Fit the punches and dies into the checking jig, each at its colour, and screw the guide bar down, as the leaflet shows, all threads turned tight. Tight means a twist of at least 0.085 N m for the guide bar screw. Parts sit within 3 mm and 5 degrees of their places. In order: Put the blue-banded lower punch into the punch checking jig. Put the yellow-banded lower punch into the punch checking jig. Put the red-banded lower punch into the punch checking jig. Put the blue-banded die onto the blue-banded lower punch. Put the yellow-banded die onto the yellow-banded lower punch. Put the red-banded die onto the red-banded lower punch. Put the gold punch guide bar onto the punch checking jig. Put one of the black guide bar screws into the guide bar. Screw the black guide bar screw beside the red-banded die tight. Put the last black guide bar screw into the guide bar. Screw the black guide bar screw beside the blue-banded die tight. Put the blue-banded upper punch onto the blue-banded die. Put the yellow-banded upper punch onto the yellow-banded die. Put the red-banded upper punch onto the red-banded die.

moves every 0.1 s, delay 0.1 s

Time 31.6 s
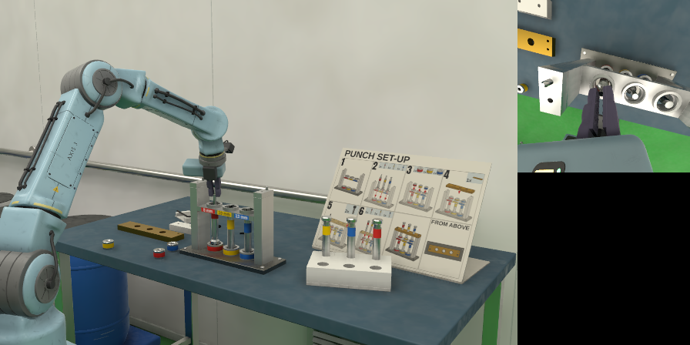C511 R473588616505594533598501482007e415516543

R500510499
R500506500
hold
hold
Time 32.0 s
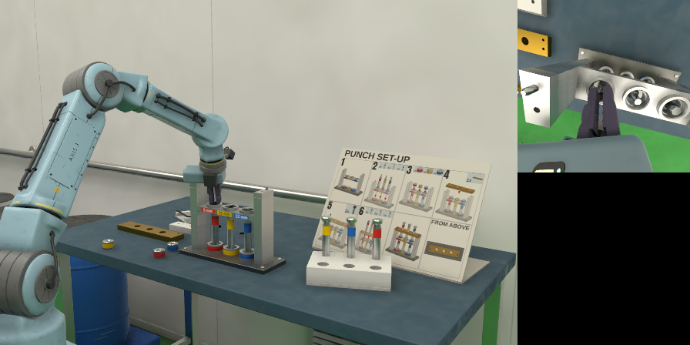C511 R473592615505594533598501482007e416517544

hold
R500500500500500499510
R500500500500500499507
hold
hold
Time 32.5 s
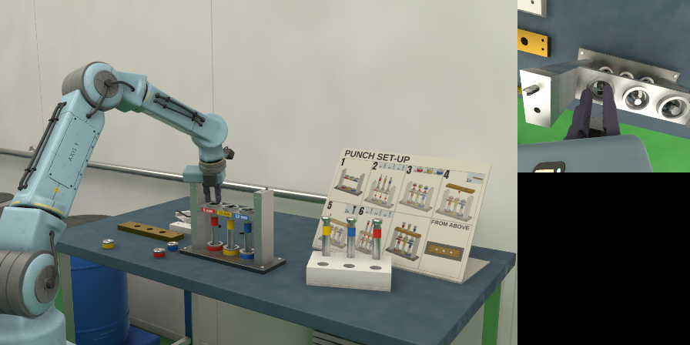C511 R473592616506594533598500482014e416517544

hold
hold
R501489500
R500479497500501500500
R492484481501502500500
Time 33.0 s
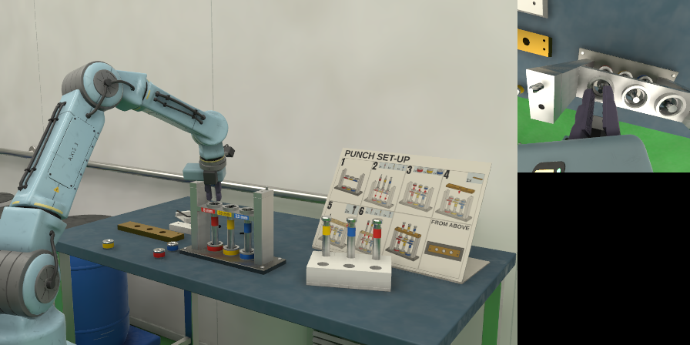C511 R473587615506594533598500481014e415515543

R480498469502503500500
R465508478503504499500
R454515498503504499532
R453520515502504499500
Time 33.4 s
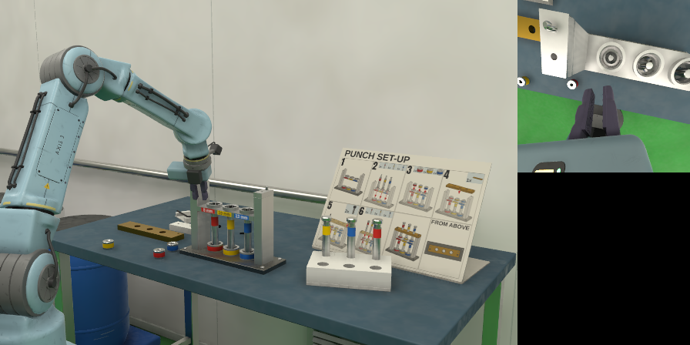C511 R462589607509593536597500477014e409509534

R459522524502504499500
R466529528502504499500
R475537527502504500500e493515525
R490543518502504500500
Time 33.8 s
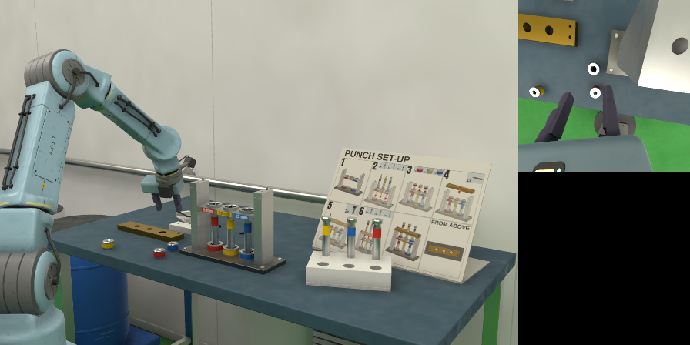C511 R444602618512591539596500470046e399512542

R504543508502503499500
R506527502
R503509500
hold
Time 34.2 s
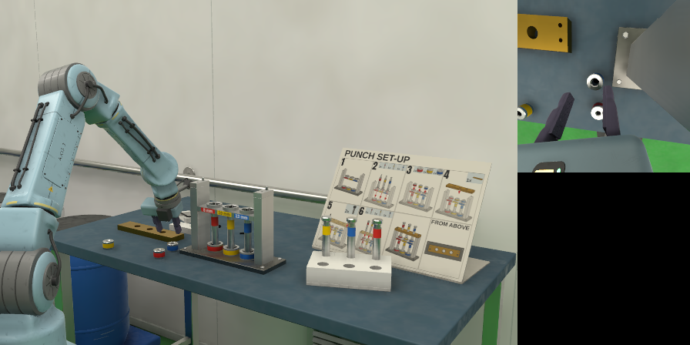C511 R445614621514591540595499468046e402517548

hold
R501510505
R502521509
R502523507
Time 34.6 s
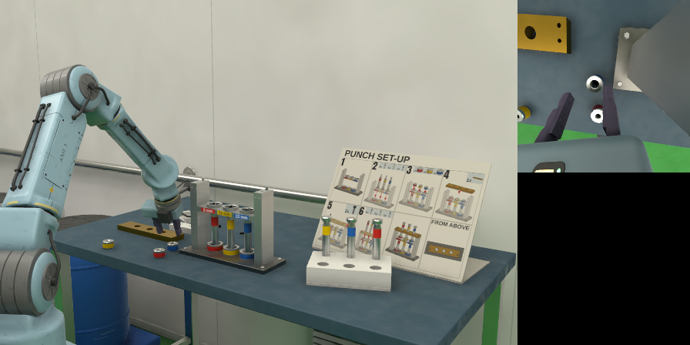C511 R446619622514591540595500468046e404520551

R501516503
R499510502
R499508501
hold
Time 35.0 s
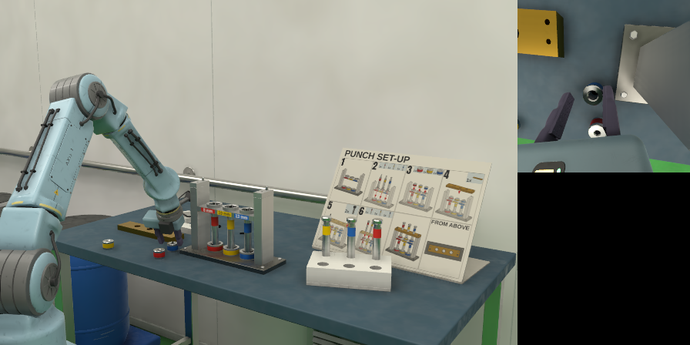C511 R445624624514591540595499468046e406522554

R500501500
hold
R500500500500500500460
R500500500500500500460
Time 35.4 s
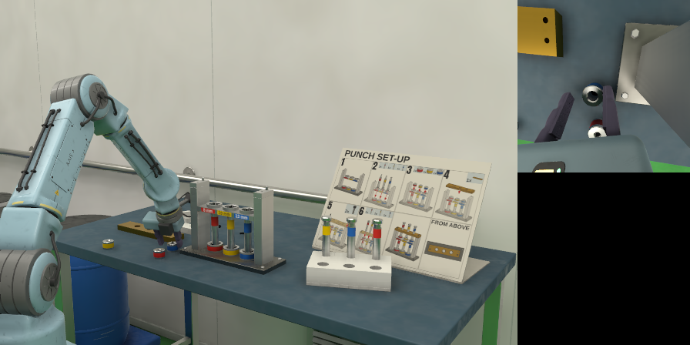C511 R445625624514591540595500468046e406522554

R500500500500500500460
R500500500500500500465
hold
hold
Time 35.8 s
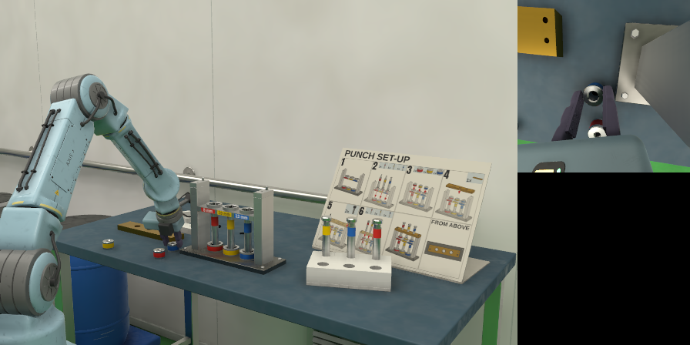C511 R445625623514591540595500468029e406522554

hold
hold
R500491500
R500481500
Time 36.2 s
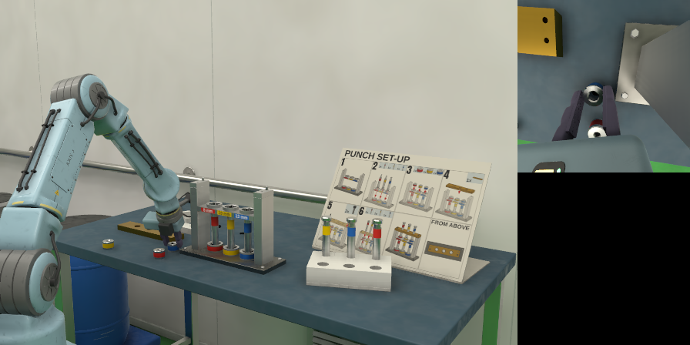C511 R446624623514591540595500468029e406522554

R496469499500502500500
R493462497500503500500
R495456493500504500500
R502457488500504500500
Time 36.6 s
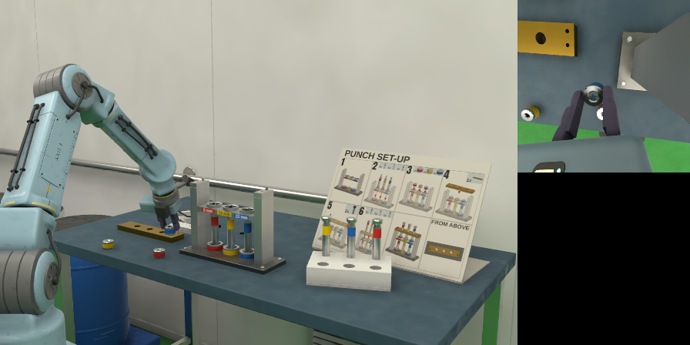C511 R444610622515591540594500465029e399518549

R511460481500504500500
R521465476500504500500
R531471473500504500500
R539476472500504500500
